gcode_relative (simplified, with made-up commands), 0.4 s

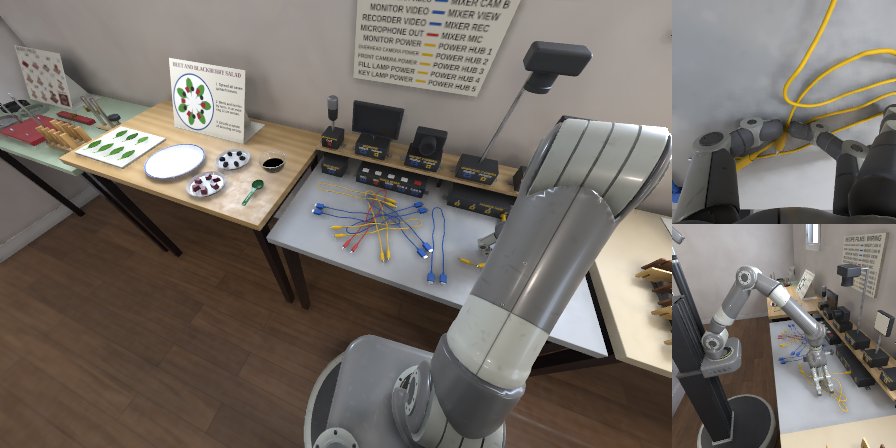R 559 -239 4, 0 -6 -100, 0 -100 6, 6, tips 0 -14 157, 30 125 157, 0 16 159, -30 125 157. Base. Head 16 52. Camera 12 178 700, 59 17 -79, 28 -96 0

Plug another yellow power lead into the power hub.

G91 G1 X9.3 Y-1.8 Z0.4 A0.0 B0.0 C0.0 S0.4
M100 (thumb) 0.0 -2.1 -1.2
M100 (index) 0.0 -5.1 4.1
M100 (middle) 0.0 -6.6 -1.4
M100 (ring) 0.0 -5.2 4.2
